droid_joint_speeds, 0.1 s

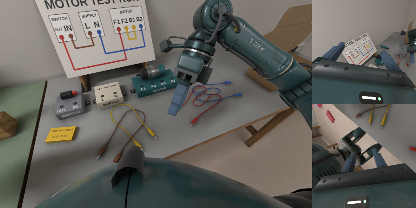R joints 70 39 -53 115 -62 102 25, 312 -93 188, -44 38 -82, 68 -45 -57, 50. L joints 53 52 22 139 -97 89 2, 354 256 459, 87 -49 -7, -47 -77 -43, 110. Torso joints 371. Base. Head -9 49. Camera 107 -12 447, 65 -10 -75, -15 -99 0

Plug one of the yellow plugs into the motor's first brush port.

[0.35, -0.23, -0.69, -0.28, -0.09, 0.05, 0.26, 0.55, -0.04, -0.02, 0.03, 0.02, -0.01, 0.00, -0.01, 0.00, 0.008, 0.000, 0.000, 0.00, 0.00, 0.00]
